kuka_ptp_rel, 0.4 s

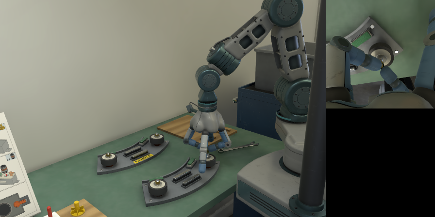R joints 36 -96 7 133 0 40 -164, 336 143 56, 0 0 -100, -73 -69 0, 5, tips 0 -11 126, 112 0 148, 0 13 128, -112 0 148. Torso joints 566. Camera -448 787 582, 80 -49 -34, -53 -85 -4

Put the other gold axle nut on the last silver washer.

PTP_REL {A1 -0.10, A2 -0.17, A3 0.69, A4 0.49, A5 0.00, A6 -1.19, A7 0.27}
GRIP(2.2)
SET_middle({middle_x 0.0, middle_y -0.7, middle_z -1.0})
